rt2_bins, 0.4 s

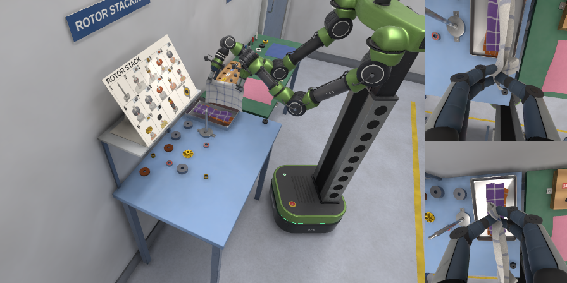R 737 -221 238, 27 -6 -96, -42 -91 -6, 0, tips 0 -5 142, 12 7 144, -12 6 144. L 570 -141 238, 19 -2 -98, -42 -90 -7, 0, tips 0 6 141, 12 -6 144, -12 -7 144. Base. Camera 776 1235 1153, -3 -71 -70, -100 2 2

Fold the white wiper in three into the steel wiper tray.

0 152 106 125 123 129 122 255 128 128 128 128 128 128 128 128 128 152 109 125 125 138 123 255 128 128 128 128 128 128 128 128 128 128 128 128
